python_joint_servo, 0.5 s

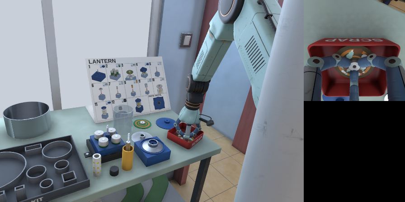R joints 19 41 104 4 30 -105, 461 -163 6, 0 1 -100, 13 99 1, 17, tips 0 -17 132, 14 8 132, -14 8 132. Torso joints 309. Camera -107 358 503, 79 -46 -41, -46 -88 10
arm.servo_j([0.332, 0.721, 1.814, 0.071, 0.525, -1.829])
arm.gripper.move(0.017)
arm.move_thumb(0.000, -0.017, 0.132)
arm.move_index(0.014, 0.008, 0.132)
arm.move_middle(-0.014, 0.008, 0.132)
torso.move(0.309)

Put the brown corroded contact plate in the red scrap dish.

arm.servo_j([0.332, 0.720, 1.815, 0.071, 0.523, -1.829])
arm.gripper.move(0.025)
arm.move_thumb(0.000, -0.021, 0.132)
arm.move_index(0.018, 0.010, 0.132)
arm.move_middle(-0.018, 0.010, 0.132)
